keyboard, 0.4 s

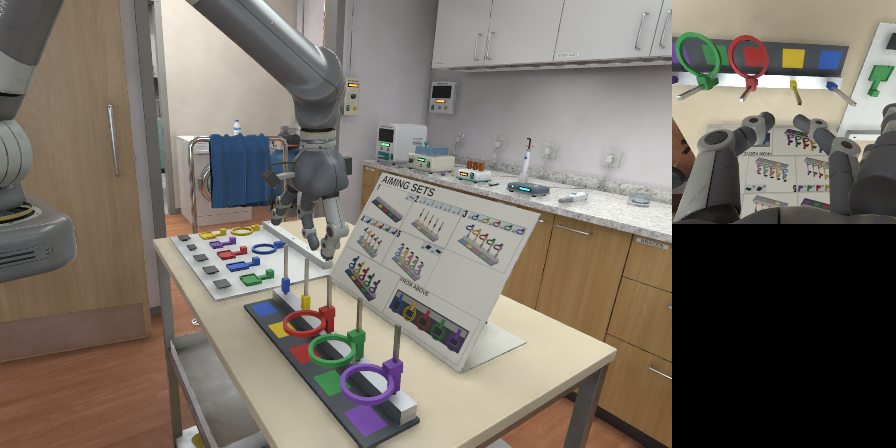R -17 249 693, 5 99 9, -54 -4 84, 24, tips 0 -25 175, 30 124 157, 0 23 178, -30 125 157. Base. Camera 431, 1 29 96, 100 -5 0

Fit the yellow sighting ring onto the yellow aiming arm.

> a34 f15 w88 x1
